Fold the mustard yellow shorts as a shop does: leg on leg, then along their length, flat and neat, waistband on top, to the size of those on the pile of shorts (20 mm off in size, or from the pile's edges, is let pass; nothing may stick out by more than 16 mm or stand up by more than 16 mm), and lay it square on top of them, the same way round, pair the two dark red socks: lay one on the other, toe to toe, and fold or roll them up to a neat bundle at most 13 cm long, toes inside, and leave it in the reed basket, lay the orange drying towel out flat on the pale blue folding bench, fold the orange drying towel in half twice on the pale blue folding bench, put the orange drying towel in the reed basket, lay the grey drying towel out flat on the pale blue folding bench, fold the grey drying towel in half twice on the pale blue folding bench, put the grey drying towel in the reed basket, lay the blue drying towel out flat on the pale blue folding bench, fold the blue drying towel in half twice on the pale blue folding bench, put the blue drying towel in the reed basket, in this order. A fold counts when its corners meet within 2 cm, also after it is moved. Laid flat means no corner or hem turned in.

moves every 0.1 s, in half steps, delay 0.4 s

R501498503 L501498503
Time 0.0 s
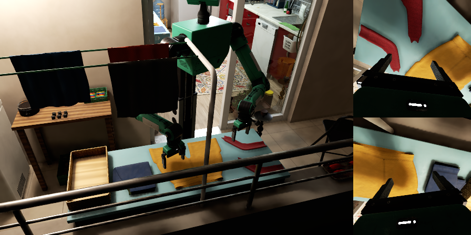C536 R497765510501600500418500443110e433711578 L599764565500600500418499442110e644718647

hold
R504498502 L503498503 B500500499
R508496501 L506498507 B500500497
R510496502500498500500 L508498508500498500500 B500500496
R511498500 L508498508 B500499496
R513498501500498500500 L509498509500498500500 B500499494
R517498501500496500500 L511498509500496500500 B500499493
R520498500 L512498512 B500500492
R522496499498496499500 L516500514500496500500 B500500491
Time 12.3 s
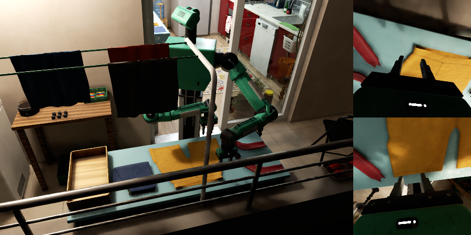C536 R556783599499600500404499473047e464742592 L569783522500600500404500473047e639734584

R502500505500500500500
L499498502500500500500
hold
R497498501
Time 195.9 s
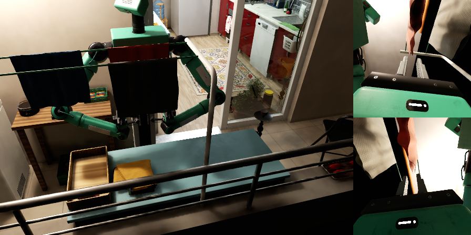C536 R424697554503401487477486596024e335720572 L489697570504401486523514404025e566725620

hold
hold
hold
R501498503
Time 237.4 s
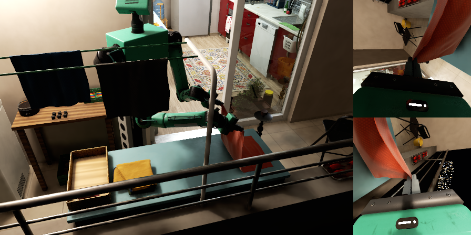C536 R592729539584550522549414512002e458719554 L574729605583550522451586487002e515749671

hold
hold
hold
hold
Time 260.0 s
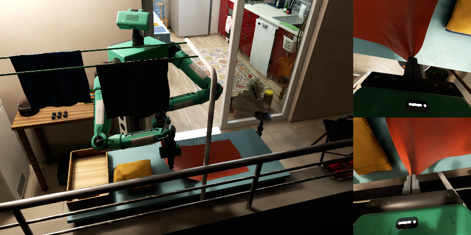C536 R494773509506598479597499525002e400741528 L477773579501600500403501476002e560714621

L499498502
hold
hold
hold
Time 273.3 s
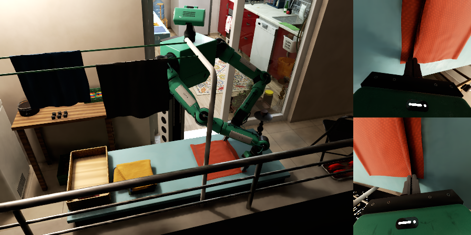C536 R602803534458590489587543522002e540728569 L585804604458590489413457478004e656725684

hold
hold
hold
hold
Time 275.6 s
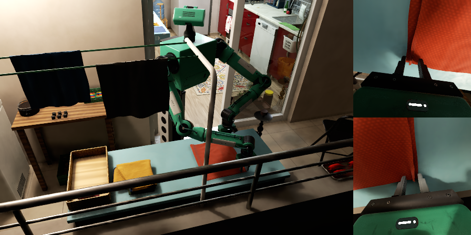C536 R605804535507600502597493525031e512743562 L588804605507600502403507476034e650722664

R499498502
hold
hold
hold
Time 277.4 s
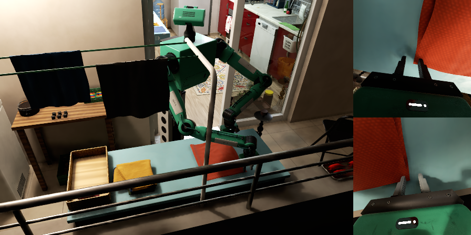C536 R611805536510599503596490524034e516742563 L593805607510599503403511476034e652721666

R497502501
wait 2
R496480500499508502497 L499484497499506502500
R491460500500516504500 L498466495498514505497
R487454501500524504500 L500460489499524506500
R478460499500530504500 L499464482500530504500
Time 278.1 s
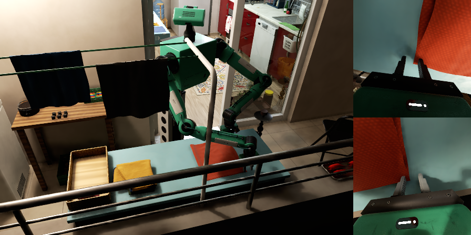C536 R611805536510599503596490525034e517742563 L593805607510599503403510476034e652721666

R463470495500534504500 L502470470500532504500
R450476489500534504500 L504476462501534503500
R438478486500534504500 L507478450501536503500
R429478484500534504497 L508478442500534504500e493470462
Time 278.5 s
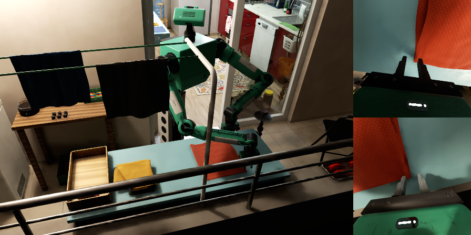C536 R609798536507600501599493511031e514742562 L594798605506600501401507489031e654716665

R421480485501534503500 L509478436500534504497
R420480484501534503500 L510480432501534503500
R422484483502534505500 L510484432501534503500
R426488485502534505500 L512486433500534504500
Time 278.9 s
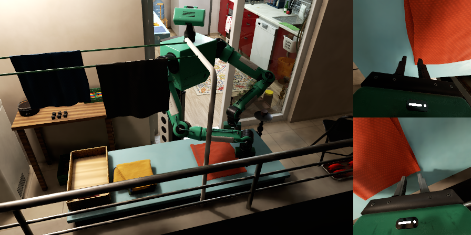C536 R600793534505600500599495488031e507744561 L595794597504600500401504512031e654712661

R432494485501534503500 L514492438499534502500
R440496487499534502500 L513496442499536502500
R448498490499534502500 L509498445499536502500
R451500491501534503500 L510500448500534500500
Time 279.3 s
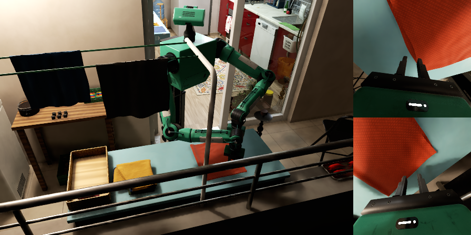C536 R583790530502600500592498462028e493748559 L597790582502600500407501538028e651707652

R452502490502534501500 L513502447498534499500
R455502489500534500500e476514515 L511502446498534499500e469496462
R456504491500536500500 L511504446500536500500e463496460
R458506492500534500500 L511506446500534500500
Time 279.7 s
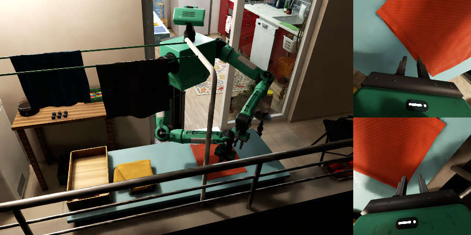C536 R569789526501600500579499439028e483751561 L599789568500600501421499561028e646706644

R456508491499534502500 L514508445498534499500
R456510491499534502500 L514510443498536499500
R459510493498534499500 L512512444500534500500
R462512492500534500500 L511512446500532500500
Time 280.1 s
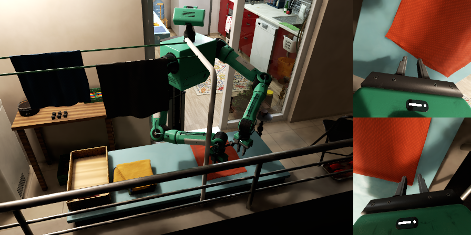C536 R559790524501600501560500420028e476754564 L602790556500600501440499580028e639705636

R471510496500524500500 L510510458498526499500
R483504499500514500500 L507506475498516499500
R493500501499508502500 L504502491
R499498502 L502498501498502499500
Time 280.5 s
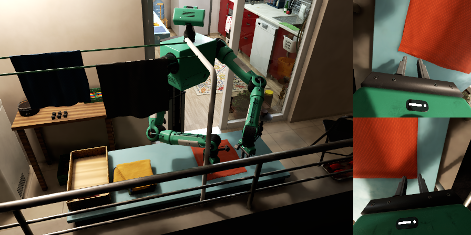C536 R549793521501600500537500407028e469756568 L605793542500600501463499593028e628707627

hold
hold
hold
hold
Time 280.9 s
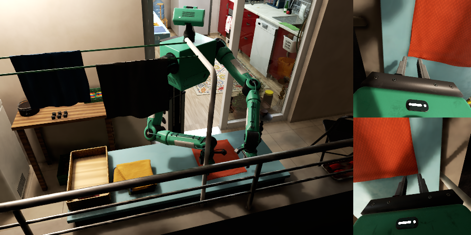C536 R544795520500600501524500403028e467757570 L606795535500600501475499597028e620708623

L500496504
hold
hold
L500498504
hold
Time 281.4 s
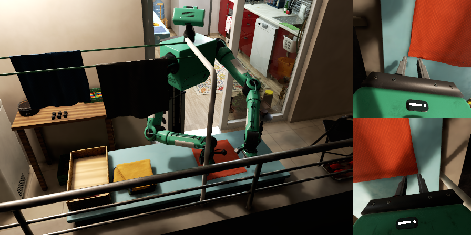C536 R544795520500600501524501403028e467757570 L606795535501600500476500597028e620708623

hold
R499504502 L494504504499500502500
R500510500 L488510503
R500518500 L486518502
R500524500498500499500 L488524501
R502530501 L495530502
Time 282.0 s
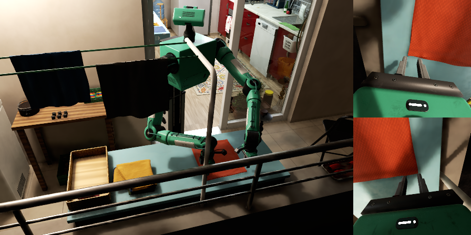C536 R545795520500600500524500403028e467757570 L606795536500600500476500597028e620709623

R501530503 L498530504
R501522503 L500520504
R501512503 L500512504
hold
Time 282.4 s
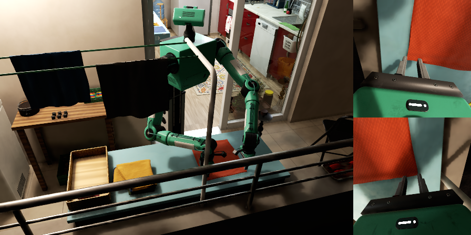C536 R544799520500600500524500403028e467758570 L604799536500600500476500597028e617711623

hold
hold
hold
R499498502
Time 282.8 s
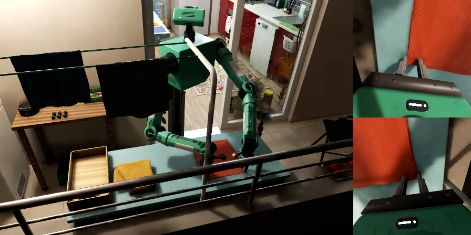C536 R545804520500600500524500403028e467758571 L604804536500600500475500597028e614714622

R499500502 L500500504
R499502502 L500502504
R500502504 L498502504
R500502504 L499502502
R501502503 L499502502
R499502502 L500502504
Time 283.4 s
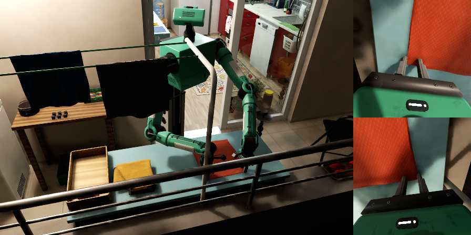C536 R545804520500600500524500403028e467758571 L604804536500600500476500597028e614714622

hold
R500500500 L500504504
hold
R501498503
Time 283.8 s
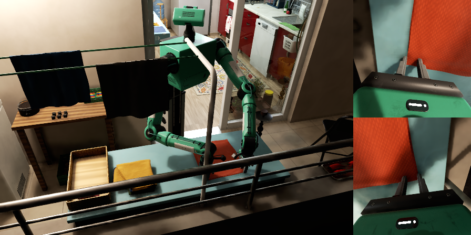C536 R545806520500600500524500403028e467759572 L603805535500600500476500597028e613715622

hold
hold
hold
R501500503 L500502504
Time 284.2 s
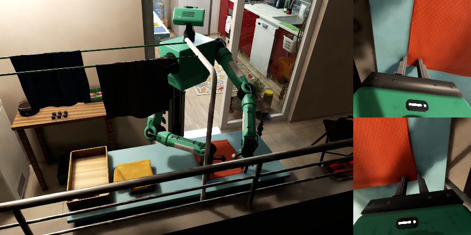C536 R545806520500600500524500403028e467759572 L603805535500600500476500597028e613715622

R501502503500500500490 L500502504500500500490
R499502502500500500490 L500502504500500500490
R499502502
L500504504500500500503
R499502502500500500494 L500504504500500500495
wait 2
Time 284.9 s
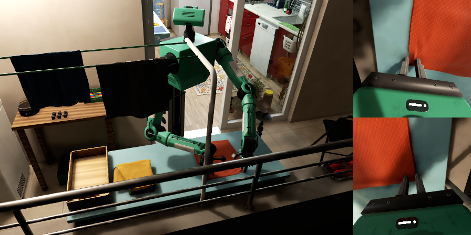C536 R545807520500600500524500403019e467759572 L603805535500600500476500597018e613715622

L501502507
R501502503500500500494 L501502507501500503494
hold
R499504502500500500495 L500504504500500500495
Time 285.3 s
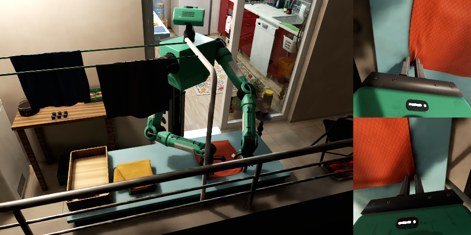C536 R545807520501600500524500403013e467759572 L603805535500600500476501597014e612715622

R499502502
hold
hold
hold
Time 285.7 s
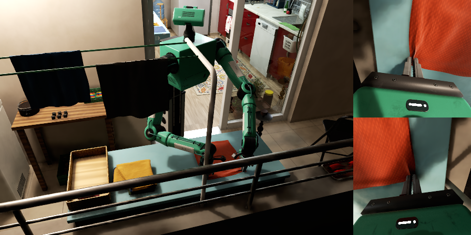C536 R545807520501600500524500403005e467759572 L603805535499600500476500597006e613715622

hold
R499496506 L501494507
R498486510501500503500 L500488511
R498480510 L499482513500498500500
R498478510 L500480511
R499486508 L500486509501500498500
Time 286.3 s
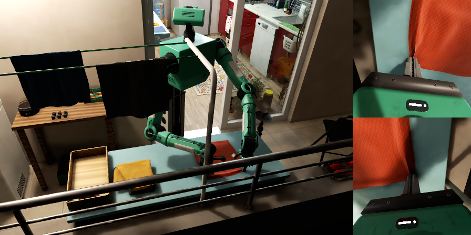C536 R545806520501600500524500403001e467759572 L603805536500600500476500597002e612715622

hold
hold
hold
hold
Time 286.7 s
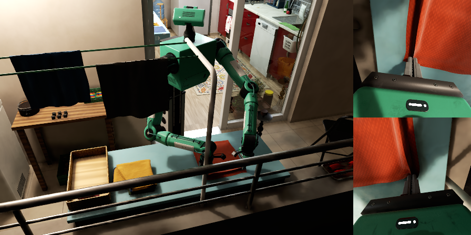C536 R544803521500600500524500403001e466759572 L603802537500600500475500597002e617713623

hold
R501496503
hold
R501498503
R501498503
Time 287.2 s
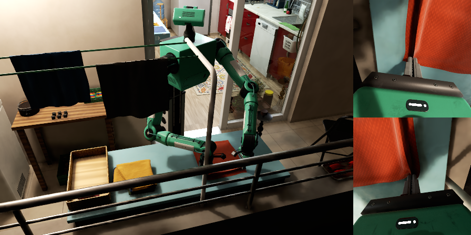C536 R544803521500600500524500403001e466759572 L603802537500600500475500597002e617713623

R501498503
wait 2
L500500500
L499506497502500501510
L500508496504500502506
L500508496504500502520
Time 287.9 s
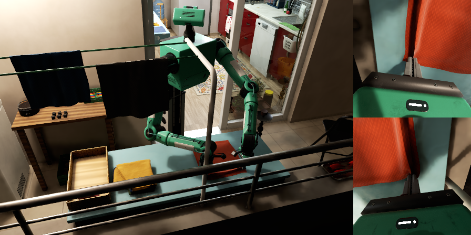C536 R545803521500600500524500403001e467759572 L603802537500600500475500597002e617713623

L502504496504500502500
L503500499504500502531
hold
L501496503
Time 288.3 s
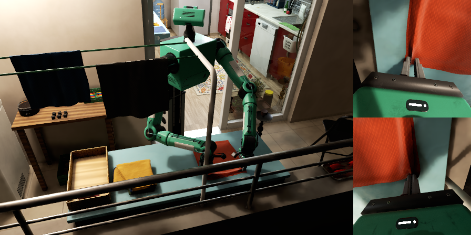C536 R545803521500600500524500403001e467759572 L603803536500600502476498597007e613714622

hold
hold
hold
hold
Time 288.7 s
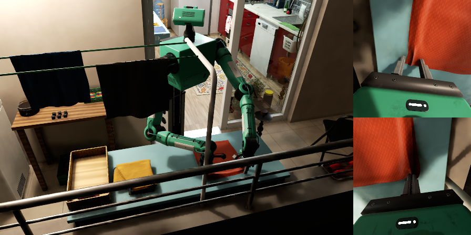C536 R545803521500600500524500403001e467759572 L604804535499600505476495597038e608714620

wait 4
L498498504
L498502504
L499504506
L499504506
L500506504
L500506504
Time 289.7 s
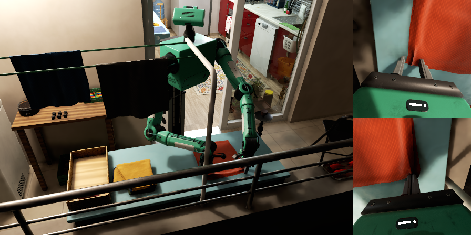C536 R545803521500600500524500403001e467759572 L604804535499600504476495597038e607714619

hold
hold
hold
hold
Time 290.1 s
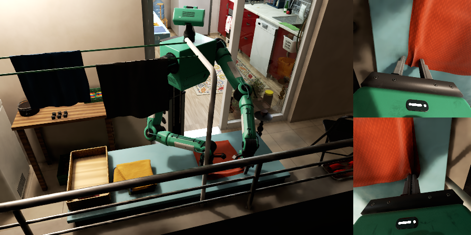C536 R545803522500600500524500403001e467759572 L603805535499600504475495597038e606715619

L499504506500500500495
L499504508502500501500
L498504510502500501493
L497504512502500501500
L498504514502502501493
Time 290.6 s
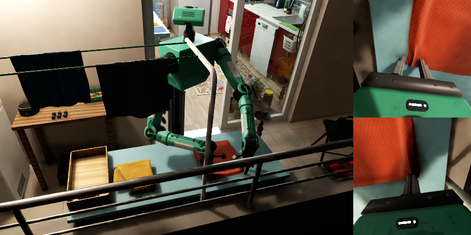C536 R545803522500600500524500403001e467759572 L603805535499600504475496597038e606715619

L498504514504502502500
L499504513504500502497
L497506512
L497506512
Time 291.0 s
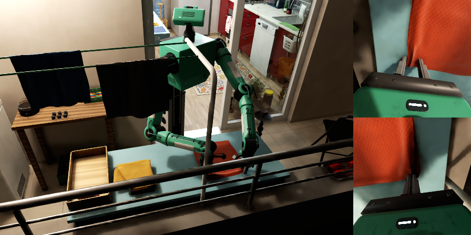C536 R545803521500600500524500403001e467759572 L603805535499600504475495597031e607715619

hold
L499506513504500502500
hold
hold
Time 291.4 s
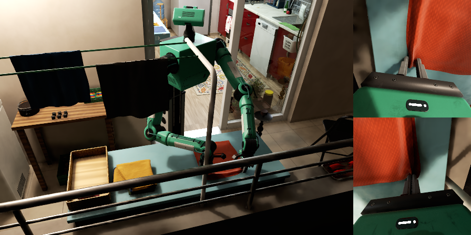C536 R545803521500600500524500403001e467759572 L603805536498600506476494597022e607715620

hold
L498504514504500500494
L497504516
L497504516505500502491
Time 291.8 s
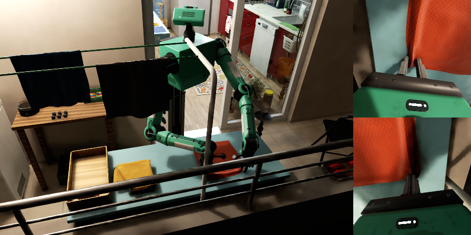C536 R545803521500600500524500403001e467759572 L603805536498600506476494597022e607715619

L497504516
L498502514502500501497
L498502514
L499504513
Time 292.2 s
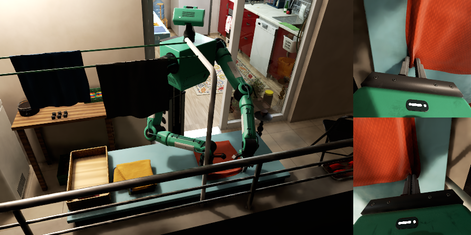C536 R545803521500600500524500403001e467759572 L603805537498600507476492597011e607715619

hold
L498502510
hold
hold
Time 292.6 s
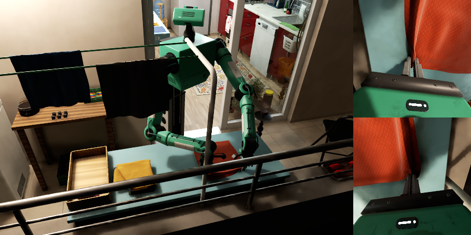C536 R545803522500600500524500403001e467759572 L603805538497600509476491597008e608715620

hold
hold
hold
hold
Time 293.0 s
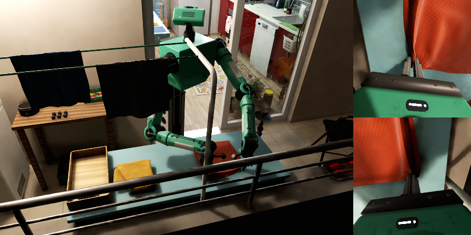C536 R545803521500600500524500403001e467759572 L602805539497600509476491597008e610715621

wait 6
L499494506498500499500
L500488509495500498500
L501484512493500497500
L500482511494498499500
L499486506
L499494502498500499500
hold
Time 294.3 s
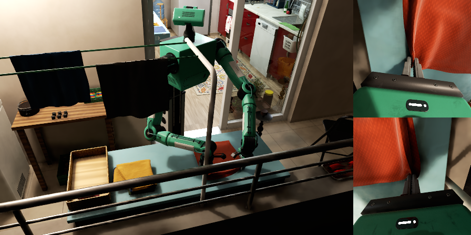C536 R545803521500600500524500403001e467759572 L602804540499600506476494597008e613715622

hold
hold
R499486513497498501500 L500486511496500500500
R495476522494498499500 L497476516492500499500
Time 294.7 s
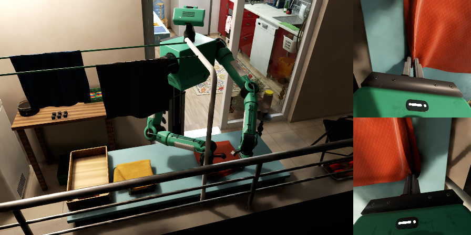C536 R545803521500600500524500403001e466759572 L602802540499600504475496597008e618714624

R492466532493500497500 L496466524490500498500
R491458540493500497500 L493460530488502497500
R488456543492500499500 L492456532488500497500
R489458543490500498500 L492458534490500498500e548474530
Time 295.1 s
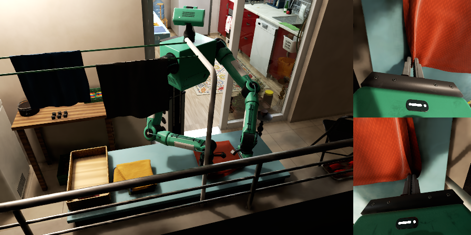C536 R544801523500600498525498403001e465759572 L602800541500600501475499597008e623713627

R489458543490500498500 L493458536490500498500
R489460543492500499500 L494460539492500499500
R489462545492500499500 L493462541492500499500
R488464547490500498500 L491464544490500498500
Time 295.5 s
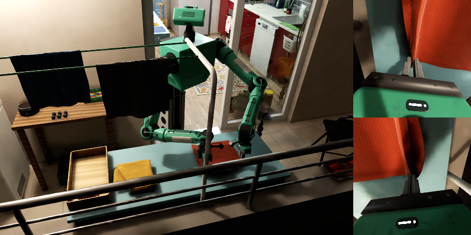C536 R542793531502600493525492403001e461760575 L601792547502600493476507597008e632710632

R488470552488498497500 L490470548488500497500
R487476553486500496500 L491476551486500496500
R487480553486500496500 L490480552486500498500
R489484554486500496500 L489486554484500497500
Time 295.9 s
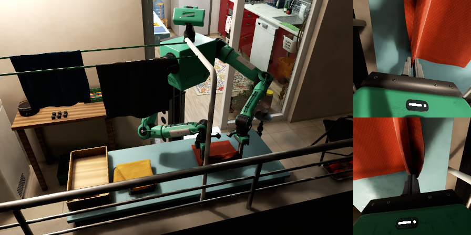C536 R539783541504599484524484404001e454761579 L599783557504599485476516596007e644704641

R489494554485500495500e477508531 L490494557485500495500e526500540
R486504555486500496500e473508536 L489504554486500496500e521504536
R485516553488500497500 L488514552488500497500
R487526549488500497500 L489526550490500498495
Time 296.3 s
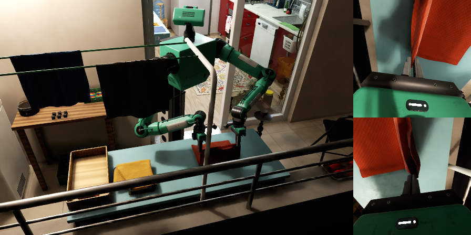C536 R537779551506597475524474406001e450761582 L597779566506597475476526594007e650703648

R488534547490500498500 L490534548490500498500
R488536543492500499500 L491536544490500498500
R488538541492500499500 L492540542493500497500
R490540537494500499500 L492540538495500498500
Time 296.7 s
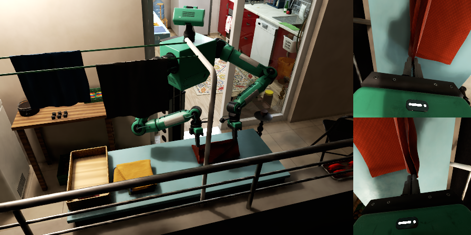C536 R534781562509593465523464410001e444762590 L594781578509593465477536591005e655704657

R493532525496500498500 L494532528
R497520516 L497520516498500499500
R497510507498500499500 L499510506
L499502502
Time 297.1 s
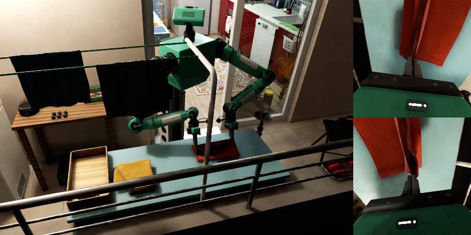C536 R532790572510591459522458412001e437762597 L593790587510591459478542588003e656711664

hold
hold
hold
hold
